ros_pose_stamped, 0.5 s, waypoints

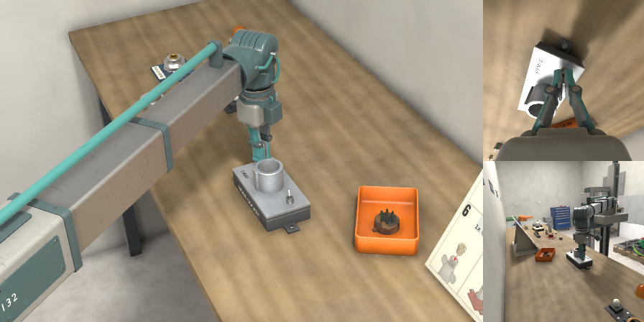R 603 -691 68, 0 0 -100, 46 -89 0, 2. Base. Camera -614 -218 971, 77 -27 -57, -38 -92 -7
pose: {position: {x: 0.6025, y: -0.6912, z: 0.0676}, orientation: {x: -0.972, y: -0.234, z: 0.001, w: 0.001}}
gripper: {position: 0.0024}
base: {forward: 0.0000, left: 0.0000, turn_left: 0.000}

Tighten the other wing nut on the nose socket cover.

pose: {position: {x: 0.6025, y: -0.6912, z: 0.0676}, orientation: {x: -0.944, y: 0.330, z: 0.001, w: 0.002}}
gripper: {position: 0.0000}
base: {forward: -0.0001, left: 0.0000, turn_left: 0.000}
